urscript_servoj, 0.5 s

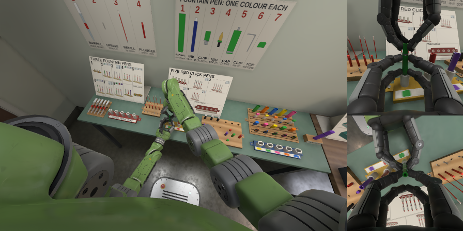R joints -35 39 11 43 143 113 110, 541 129 102, 0 0 -100, 36 93 0, 5, tips 18 -10 146, 18 11 146, -18 6 144, -18 -5 144. L joints -7 -18 7 67 -12 38 82, 517 137 55, 99 -15 -2, -15 -99 0, 9, tips 18 12 146, 18 -12 146, -18 -12 146, -18 12 146. Torso joints 802. Base. Camera 99 16 835, 51 11 -86, 22 -98 0
servoj([-0.6153, 0.6754, 0.1877, 0.7504, 2.5003, 1.9656, 1.9152]) # right
rq_move(244) # right
set_thumb([0.018, -0.010, 0.146]) # right
set_index([0.018, 0.011, 0.146]) # right
set_middle([-0.018, 0.006, 0.144]) # right
set_ring([-0.018, -0.005, 0.144]) # right
servoj([-0.1302, -0.3091, 0.1290, 1.1689, -0.2020, 0.6548, 1.4330]) # left
rq_move(238) # left
set_thumb([0.018, 0.012, 0.146]) # left
set_index([0.018, -0.012, 0.146]) # left
set_middle([-0.018, -0.012, 0.146]) # left
set_ring([-0.018, 0.012, 0.146]) # left
set_torso([0.802])
set_base([0.000, 0.000, 0.0000])

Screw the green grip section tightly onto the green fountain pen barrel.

servoj([-0.6122, 0.6093, 0.1744, 0.8872, 2.4499, 2.0522, 2.8044]) # right
rq_move(255) # right
set_thumb([0.018, -0.007, 0.145]) # right
set_index([0.018, 0.007, 0.145]) # right
set_middle([-0.018, 0.004, 0.143]) # right
set_ring([-0.018, -0.003, 0.143]) # right
servoj([-0.1304, -0.3062, 0.1284, 1.1660, -0.2012, 0.6548, 1.4309]) # left
rq_move(255) # left
set_thumb([0.018, 0.008, 0.144]) # left
set_index([0.018, -0.004, 0.143]) # left
set_middle([-0.018, -0.004, 0.142]) # left
set_ring([-0.018, 0.003, 0.142]) # left
set_base([0.000, 0.000, -0.0002])
